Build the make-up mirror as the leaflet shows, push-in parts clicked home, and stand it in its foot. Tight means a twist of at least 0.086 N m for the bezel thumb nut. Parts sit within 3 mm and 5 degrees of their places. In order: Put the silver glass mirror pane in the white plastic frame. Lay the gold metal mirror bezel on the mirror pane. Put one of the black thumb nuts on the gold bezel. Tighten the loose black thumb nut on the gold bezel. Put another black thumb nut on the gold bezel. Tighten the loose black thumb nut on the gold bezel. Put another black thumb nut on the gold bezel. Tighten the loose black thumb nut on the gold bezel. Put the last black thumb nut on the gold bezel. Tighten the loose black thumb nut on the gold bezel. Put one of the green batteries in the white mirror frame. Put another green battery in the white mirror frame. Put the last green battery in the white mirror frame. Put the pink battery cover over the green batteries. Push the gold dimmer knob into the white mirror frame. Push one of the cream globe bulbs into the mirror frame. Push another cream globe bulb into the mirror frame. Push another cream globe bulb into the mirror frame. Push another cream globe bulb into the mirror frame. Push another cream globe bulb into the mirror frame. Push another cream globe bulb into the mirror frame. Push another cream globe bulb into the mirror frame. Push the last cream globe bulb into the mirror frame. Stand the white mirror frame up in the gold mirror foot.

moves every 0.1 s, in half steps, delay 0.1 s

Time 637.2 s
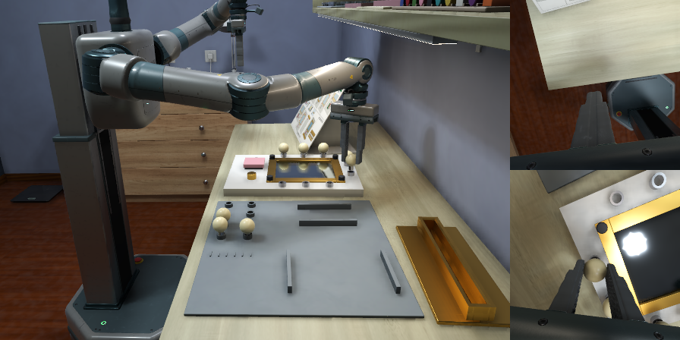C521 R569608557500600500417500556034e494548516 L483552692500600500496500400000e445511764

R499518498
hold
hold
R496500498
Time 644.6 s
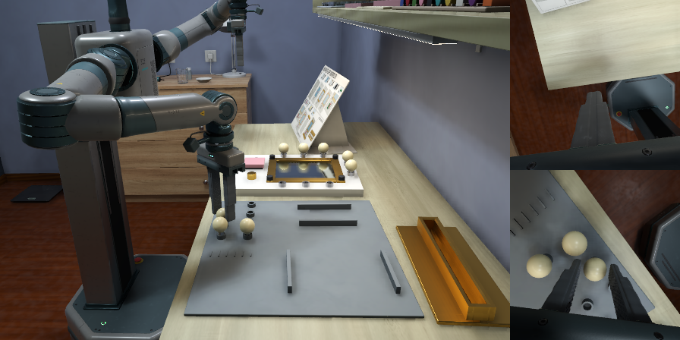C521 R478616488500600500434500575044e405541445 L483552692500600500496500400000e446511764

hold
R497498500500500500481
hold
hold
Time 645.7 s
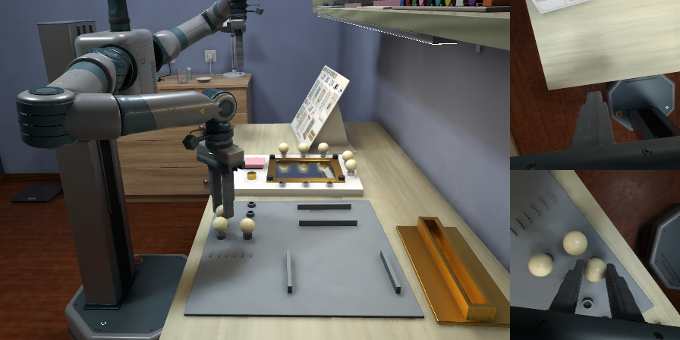C521 R478613488500600500434500575034e405541445 L483552692500600500496500400000e446511764

R564426544500514500500
R590456562500520500500
R607482572500524500500
R614492577500524500500
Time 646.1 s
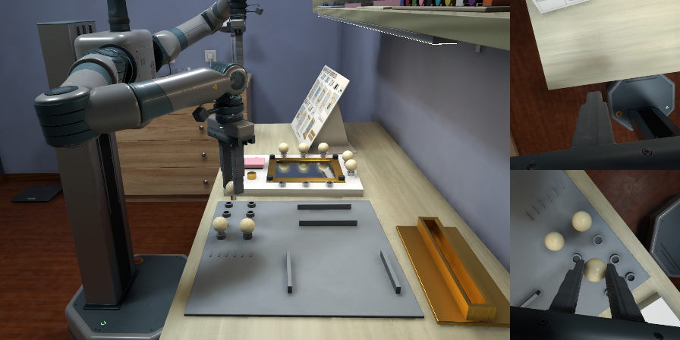C521 R487600494500600501439500579034e417542447 L482552692500600500496500400000e446511764

R615496579499524498500
R615496579499524498500
R612498578499524498500
R614498577499524498500
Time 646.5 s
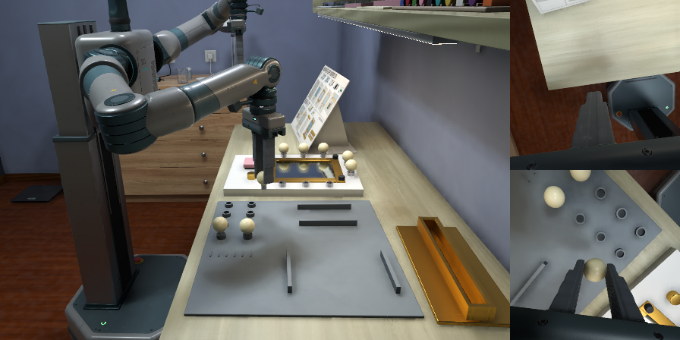C521 R506600507499600500451499587034e440547455 L483552692500600500496500400000e446511764

R614498577499524498500
R615498579500524497500e611506584
R615496579500524497500e609498591
R614498577500524497500
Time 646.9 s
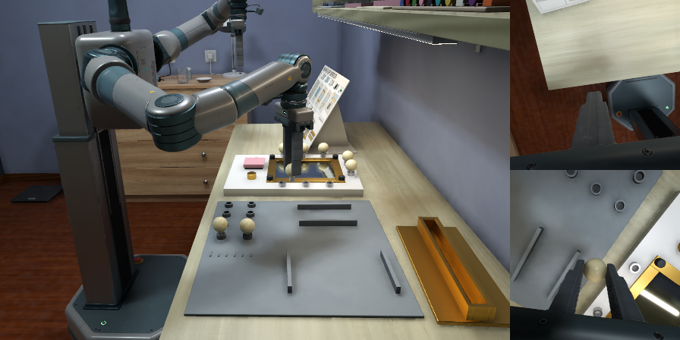C521 R525600520499600500463499593034e460550468 L483552692500600500496500400000e446511764

R612504575499524498500
R607512572499524498500
R581530554499518498500
R551544534
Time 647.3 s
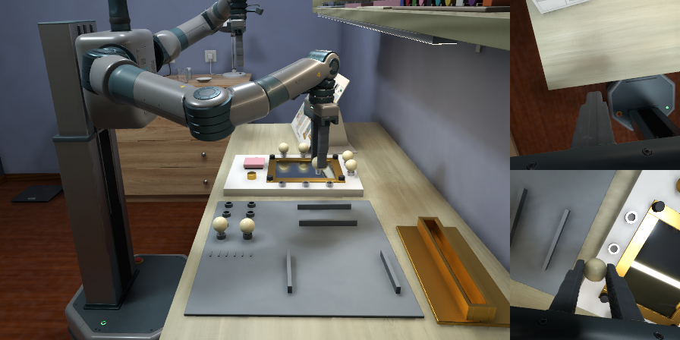C521 R543600532499600500477500597034e476550484 L483552692500600500496500400000e446511764

R522538513
hold
R500506500500500497500
hold
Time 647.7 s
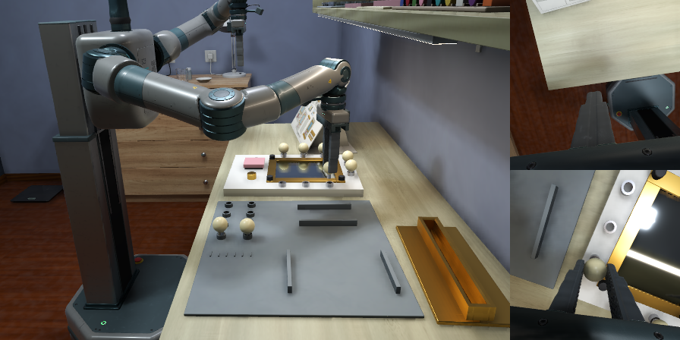C521 R550606537499600500481500598034e480552490 L483552692500600500496500400000e445511764

hold
hold
hold
R498498497
hold
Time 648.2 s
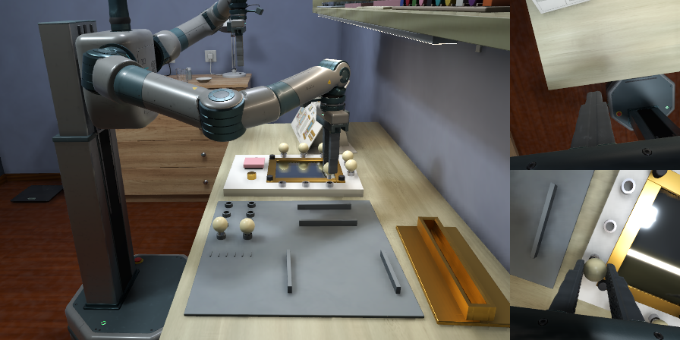C521 R550607537500600500481500598034e480553490 L483552692500600500496500400000e445511764

R498498497
hold
hold
R499506498
R499512498
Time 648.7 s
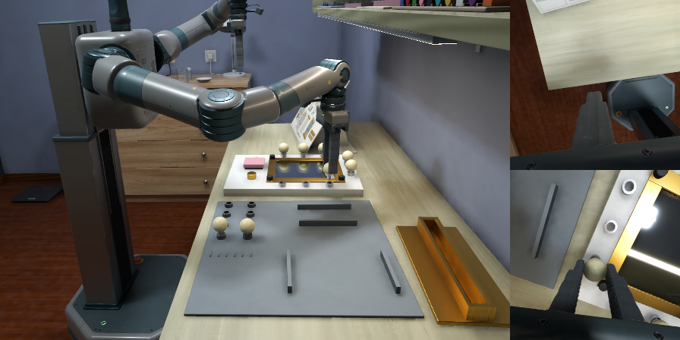C521 R550607537500600500481500598034e480553490 L483552692500600500496500400000e445511764

R499518498
R499518498
R497518500
R497516500
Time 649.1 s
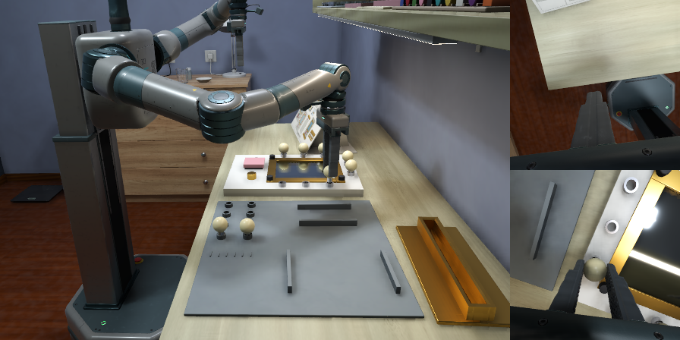C521 R550609536500600500481500598034e480554490 L483552692500600500496500400000e445511764

hold
hold
hold
hold
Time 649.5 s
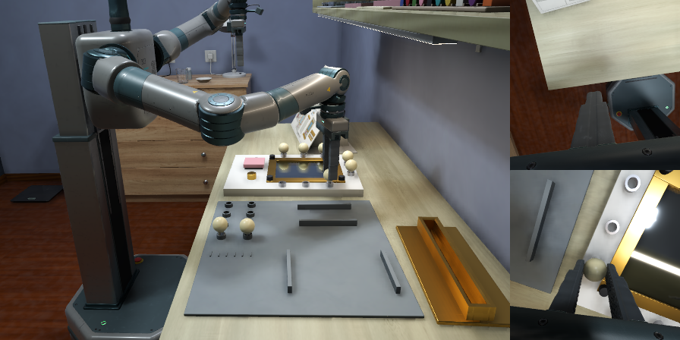C521 R550611537500600500481500598034e479555490 L483552692500600500496500400000e445511764

R499502498
R499508498
R497514500
R497516500
R496522498
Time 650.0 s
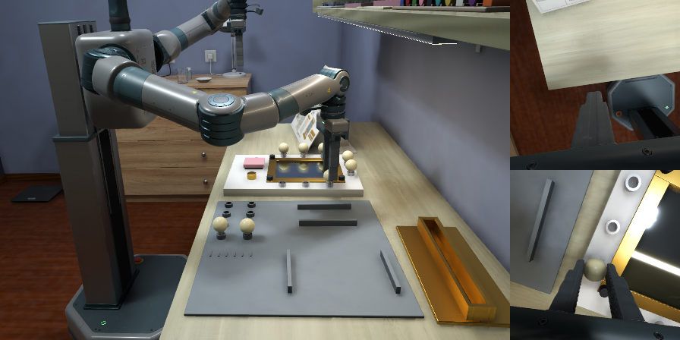C521 R550612537500600500481500598034e479555490 L482552692500600500496500400000e445511764

R496528498
R498530497
hold
hold
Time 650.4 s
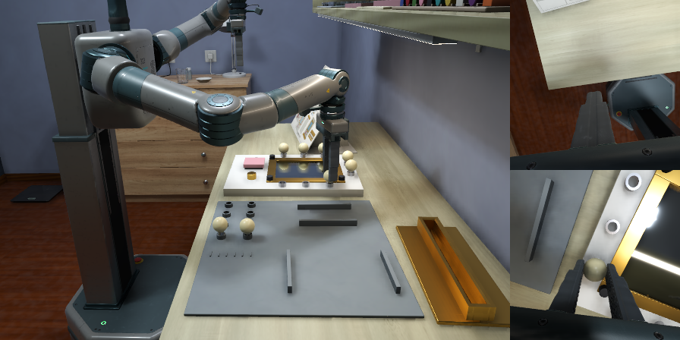C521 R550612537501600500481500598034e479556490 L482552693500600500496500400000e446511764

R499506498
R496508498
R496510498
R496510498500500500513
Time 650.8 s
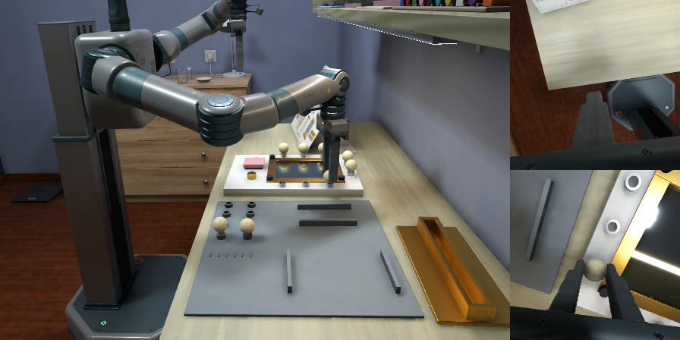C521 R550612537500600500481500598034e479556490 L483552692500600500496500400000e446511764

hold
hold
hold
hold
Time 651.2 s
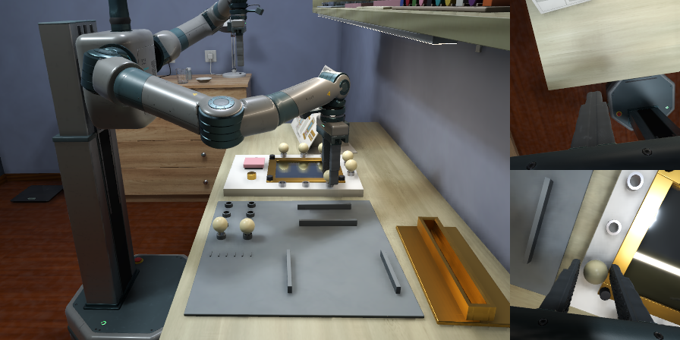C521 R550614536500600500481500598047e479557490 L483552692500600500496500400000e446511764

hold
hold
R499466498
R492436493
R471418472500506500500
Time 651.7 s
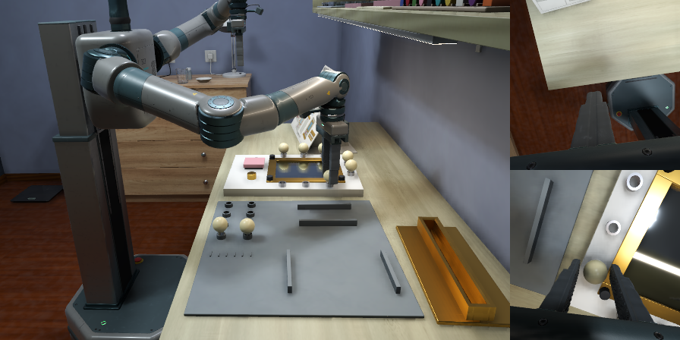C521 R550613536500600500481500598047e479556490 L483552692500600500496500400000e445511764

R445426444500514500500
R422450416500520500500
R408474399500524500500
R401492392501526502500
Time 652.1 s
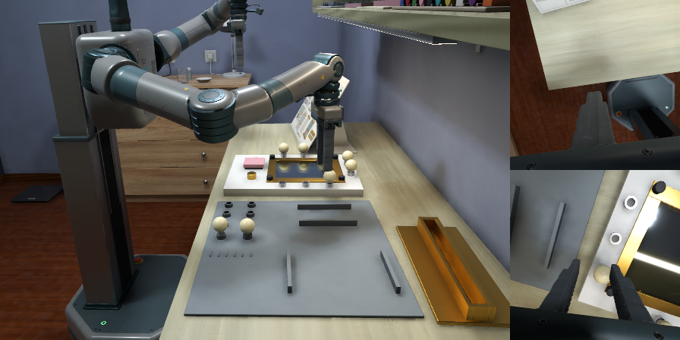C521 R544601529501600500487500599047e474551482 L483552692500600500496500400000e445511764

R398498392501526502500e397492407
R397498390500526503500
R396498393500526503500
R398498392500526503500
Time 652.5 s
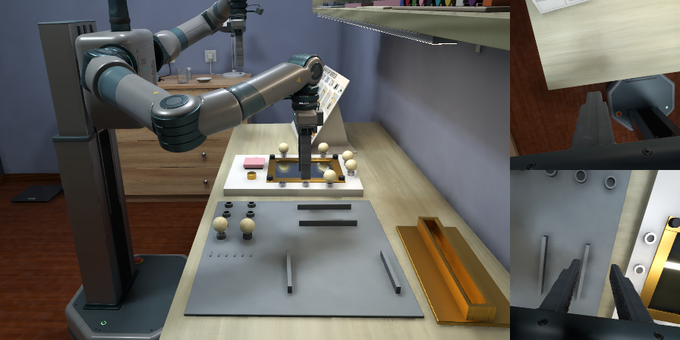C521 R528600512501600500501500600047e457550466 L483552692500600500496500400000e445511764

R398500392501526502500
R398498392501526502500
R396500393501526502500
R399502393500528500500
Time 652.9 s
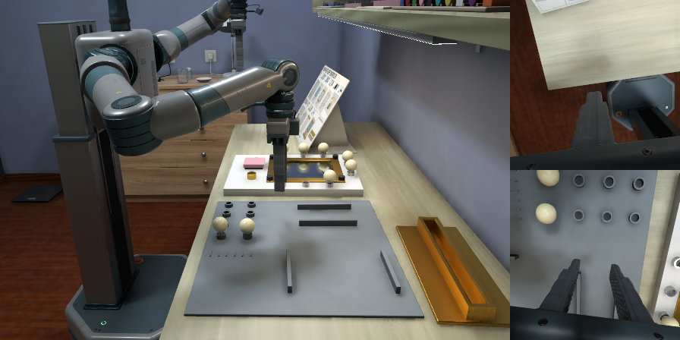C521 R511600494500600500516500599047e437548454 L483552692500600500496500400000e446511764

R403508398498528501500
R424526420498522501500
R449540449
R472538473
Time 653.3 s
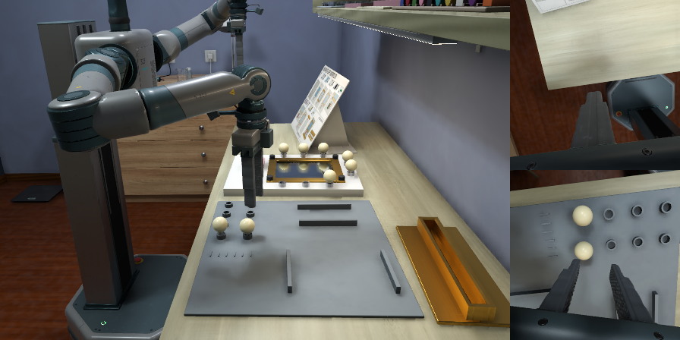C521 R496602477500600500531500595047e417543447 L482552692500600500496500400000e446511764

hold
hold
R498500501
hold
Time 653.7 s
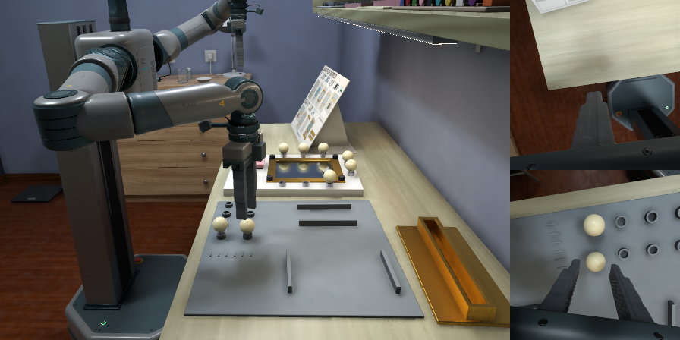C521 R493607473500600500533500594047e412543446 L483552692500600500496500400000e446511764

hold
hold
hold
R500498503
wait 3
R498518501500500500497
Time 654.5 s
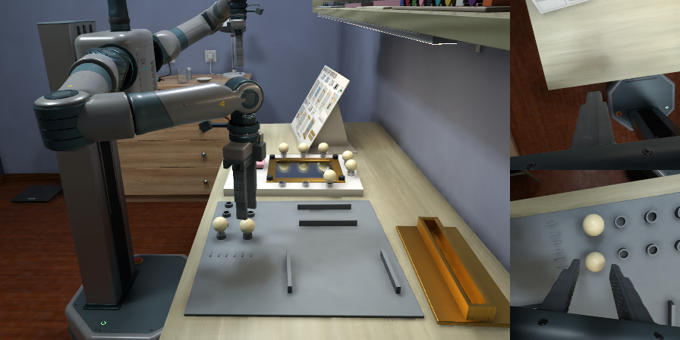C521 R493607474500600500533500594047e413543446 L483552692500600500496500400000e446511764

R498538501502500499497
R497552502
R498552501
R498536501
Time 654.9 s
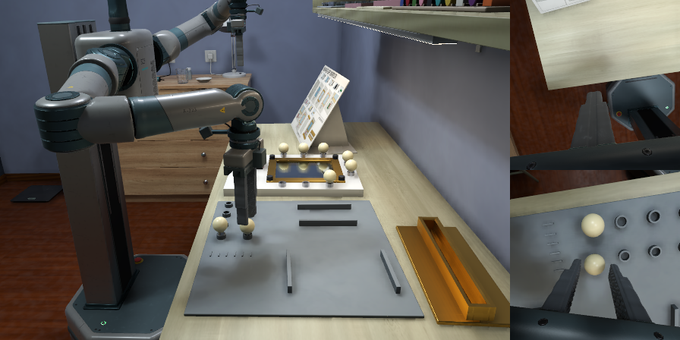C521 R493612474500600500533500594044e412544446 L483552692500600500496500400000e446511764

hold
hold
hold
R498498501500500500481
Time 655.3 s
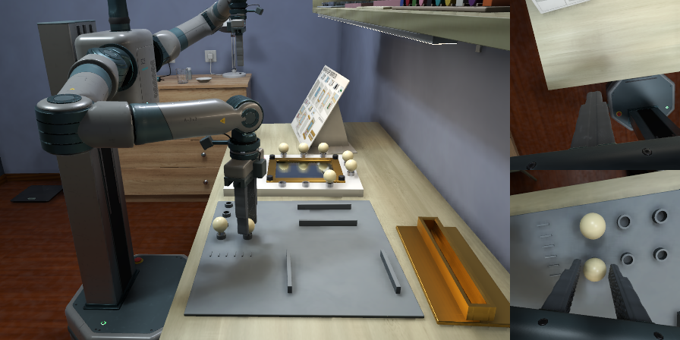C521 R493617474500600501533499594044e412545446 L483552692500600500496500400000e446511764

hold
hold
hold
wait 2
R497466500
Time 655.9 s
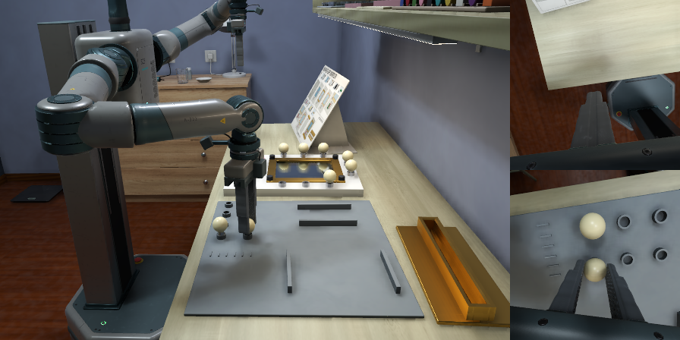C521 R493617474500600501533499594034e412545446 L483552692500600500496500400000e446511764

R498434504
R507406525500502500500
R516404551498504501500e543492507
R529428588498510501500
